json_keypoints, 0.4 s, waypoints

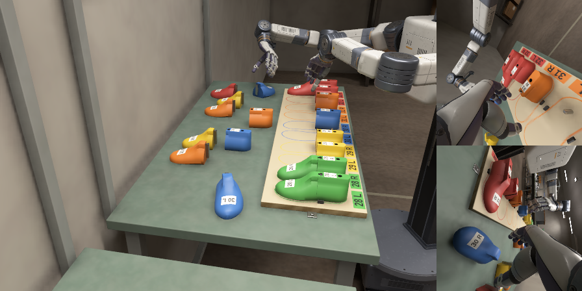R 581 -417 90, 52 35 -78, -57 82 0, 89, tips 15 -6 124, 21 98 126, 4 97 126, -12 97 122, -27 95 107. L 448 -125 112, 33 -16 -93, 41 91 -1, 61, tips 16 -9 125, 21 -85 126, 4 -85 125, -13 -83 121, -28 -86 110. Base. Camera 1012 1251 585, -12 -88 -45, -99 14 -2
{"right": {"points": [519.3, -459.1, 183.6, 611.9, -461.7, 90.0, 550.4, -372.2, 89.6], "thumb": [14.5, -5.7, 124.3], "index": [21.3, 98.4, 125.9], "middle": [4.3, 97.4, 125.5], "ring": [-12.2, 96.7, 121.6], "little": [-27.4, 95.0, 107.0]}, "left": {"points": [408.9, -106.7, 224.2, 464.9, -88.3, 112.1, 431.7, -162.3, 112.8], "thumb": [15.5, -9.1, 124.6], "index": [21.3, -85.3, 125.7], "middle": [4.0, -85.3, 125.4], "ring": [-12.5, -82.9, 121.5], "little": [-28.3, -85.7, 109.9]}, "base": [0.0, 0.0, 0.000]}

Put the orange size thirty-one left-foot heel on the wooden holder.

{"right": {"points": [593.5, -421.3, 216.2, 656.8, -469.7, 112.1, 648.8, -364.3, 111.9], "thumb": [15.2, -4.4, 124.4], "index": [20.6, 96.9, 125.9], "middle": [4.4, 97.0, 125.5], "ring": [-12.2, 97.3, 121.5], "little": [-27.7, 97.8, 105.7]}, "left": {"points": [508.0, -86.2, 225.2, 563.8, -62.7, 113.3, 531.7, -140.9, 112.8], "thumb": [15.6, -6.6, 124.8], "index": [21.1, -86.4, 125.6], "middle": [4.0, -86.8, 125.2], "ring": [-12.5, -86.6, 121.4], "little": [-27.3, -88.7, 108.9]}, "base": [0.0, 0.1, 0.000]}
